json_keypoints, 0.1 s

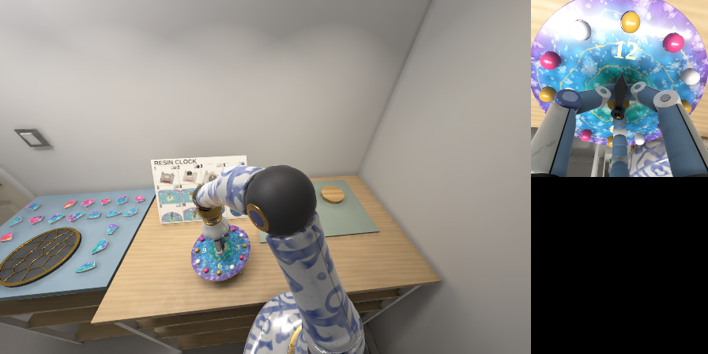R 398 275 85, 1 -1 -100, -38 -92 0, 18, tips 0 -9 144, 7 3 143, -30 18 146. Base. Camera 25 143 704, 77 -8 -64, -10 -99 0
{"arm": {"points": [397.2, 275.3, 204.8, 405.1, 292.1, 84.8, 390.6, 257.2, 84.9], "thumb": [0.0, -9.1, 144.5], "index": [6.6, 2.8, 143.5], "middle": [-29.5, 17.6, 146.4]}, "base": [0.0, 0.0, 0.000]}

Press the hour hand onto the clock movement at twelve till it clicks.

{"arm": {"points": [391.4, 275.1, 205.5, 399.2, 292.1, 85.5, 384.5, 256.7, 85.6], "thumb": [0.0, -8.3, 142.8], "index": [6.6, 1.8, 142.5], "middle": [-31.5, 18.6, 146.4]}, "base": [-0.1, 0.0, 0.000]}
